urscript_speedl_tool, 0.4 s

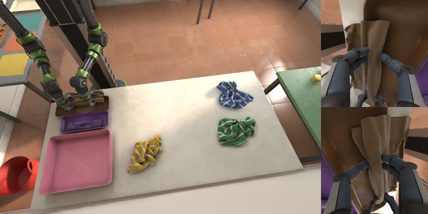R -682 1008 531, -4 94 32, -13 -33 94, 26, tips 0 -20 144, 12 22 146, -12 23 146. L -525 1013 562, -4 95 32, 13 32 -94, 24, tips 0 20 144, 12 -21 146, -12 -23 146. Base. Camera 1057, -1 90 44, 100 1 0

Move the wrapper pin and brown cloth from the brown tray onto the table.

speedl(in_tool([-0.001, 0.018, -0.085, 0.00, 0.00, 0.00]), a=5) # right
rq_move(255) # right
set_thumb([0.000, 0.005, 0.003]) # right
set_index([0.000, -0.003, -0.001]) # right
set_middle([0.000, -0.005, -0.001]) # right
speedl(in_tool([0.000, -0.017, -0.083, 0.00, 0.00, 0.00]), a=5) # left
rq_move(218) # left
set_thumb([0.000, -0.010, -0.001]) # left
set_index([0.000, 0.007, 0.000]) # left
set_middle([0.000, 0.009, 0.000]) # left
set_base([0.000, 0.000, 0.000])
